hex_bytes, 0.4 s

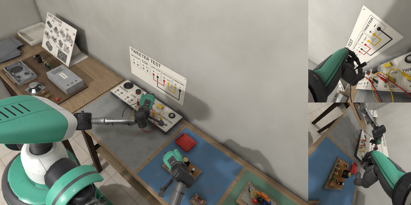R 100 941 504, 34 87 35, -60 -9 79, 16, tips 17 25 106, 17 69 107, 6 43 74, -10 40 66, -21 39 60. L -21 950 894, -7 74 67, -35 61 -71, 2, tips 18 -34 106, 19 -57 108, 6 -45 64, -10 -42 58, -22 -42 52. Base. Camera 1940, 0 73 68, 100 -1 0

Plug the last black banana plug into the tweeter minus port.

800800800800800800D56800800800800800800800800800800800800800800800A1882E79C990756B56FFF8037E57FF80681E7F38018007EC7F47F47E67FC8017F4800800800
